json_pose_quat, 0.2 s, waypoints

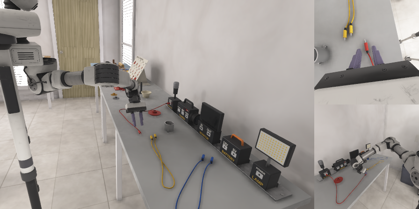R 658 -183 48, -12 -54 -83, -97 24 -2, 31. Base. Camera 142 -1022 540, 57 74 -35, 81 -59 7
{"arm": {"position": [0.658, -0.183, 0.048], "rotation": [0.223, 0.588, -0.755, 0.184], "gripper": 0.031}, "base": [0.000, 0.000, 0.000]}

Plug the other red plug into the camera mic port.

{"arm": {"position": [0.657, -0.197, 0.024], "rotation": [0.224, 0.585, -0.759, 0.180]}}
